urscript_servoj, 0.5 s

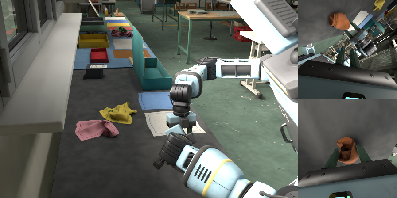R joints 109 26 -89 97 87 -80 142, 491 -60 60, -5 15 -99, -95 -32 0, 55. L joints 89 51 -60 97 134 -68 56, 490 135 188, -18 -90 -40, 51 -43 75, 16. Torso joints 396. Base. Camera 553 1015 710, 6 -92 -40, -100 -7 2
servoj([1.9026, 0.4599, -1.5580, 1.7013, 1.5264, -1.4041, 2.4821]) # right
rq_move(127) # right
servoj([1.5575, 0.8950, -1.0470, 1.6927, 2.3348, -1.1851, 0.9833]) # left
rq_move(217) # left
set_torso([0.396])
set_base([0.000, 0.000, 0.0000])

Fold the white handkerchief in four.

servoj([1.9271, 0.4607, -1.5427, 1.7089, 1.5448, -1.4351, 2.4811]) # right
servoj([1.6453, 0.8103, -1.0580, 1.5524, 2.2841, -1.4389, 0.7625]) # left
